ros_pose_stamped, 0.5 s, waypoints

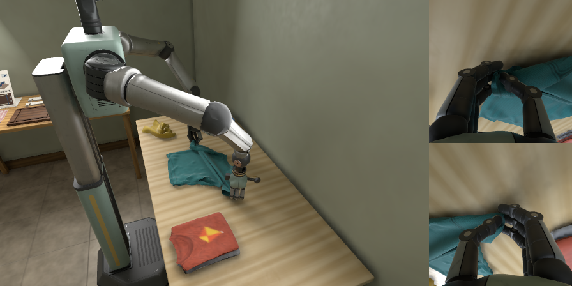R 513 -290 38, 1 9 -100, -42 -90 -8, 0, tips 0 -6 142, 23 5 144, 0 12 146, -23 5 144. L 461 191 38, 1 -9 -100, 43 -90 8, 1, tips 0 6 142, 23 -5 144, 0 -13 147, -23 -4 144. Base. Camera 134 -1022 897, 28 77 -57, 94 -34 0
right_pose: {position: {x: 0.5130, y: -0.2905, z: 0.0378}, orientation: {x: -0.975, y: 0.216, z: 0.006, w: 0.045}}
right_gripper: {position: 0.0000}
right_thumb: {thumb_x: 0.0000, thumb_y: -0.0055, thumb_z: 0.1424}
right_index: {index_x: 0.0230, index_y: 0.0049, index_z: 0.1439}
right_middle: {middle_x: 0.0000, middle_y: 0.0121, middle_z: 0.1465}
right_ring: {ring_x: -0.0230, ring_y: 0.0051, ring_z: 0.1440}
left_pose: {position: {x: 0.4610, y: 0.1911, z: 0.0380}, orientation: {x: 0.975, y: 0.218, z: -0.006, w: 0.045}}
left_gripper: {position: 0.0010}
left_thumb: {thumb_x: 0.0000, thumb_y: 0.0056, thumb_z: 0.1425}
left_index: {index_x: 0.0230, index_y: -0.0045, index_z: 0.1440}
left_middle: {middle_x: 0.0000, middle_y: -0.0131, middle_z: 0.1472}
left_ring: {ring_x: -0.0230, ring_y: -0.0045, ring_z: 0.1438}
base: {forward: 0.0000, left: 0.0000, turn_left: 0.000}

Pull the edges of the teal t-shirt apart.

right_pose: {position: {x: 0.5096, y: -0.2947, z: 0.0259}, orientation: {x: -0.975, y: 0.216, z: 0.008, w: 0.044}}
right_thumb: {thumb_x: 0.0000, thumb_y: 0.0009, thumb_z: 0.1391}
right_index: {index_x: 0.0230, index_y: 0.0039, index_z: 0.1439}
right_middle: {middle_x: 0.0000, middle_y: 0.0041, middle_z: 0.1435}
right_ring: {ring_x: -0.0230, ring_y: 0.0045, ring_z: 0.1440}
left_pose: {position: {x: 0.4449, y: 0.1850, z: 0.0247}, orientation: {x: 0.974, y: 0.220, z: -0.006, w: 0.044}}
left_gripper: {position: 0.0000}
left_thumb: {thumb_x: 0.0000, thumb_y: -0.0011, thumb_z: 0.1392}
left_index: {index_x: 0.0230, index_y: -0.0051, index_z: 0.1440}
left_middle: {middle_x: 0.0000, middle_y: -0.0040, middle_z: 0.1438}
left_ring: {ring_x: -0.0230, ring_y: -0.0047, ring_z: 0.1442}
base: {forward: 0.0001, left: 0.0000, turn_left: 0.000}
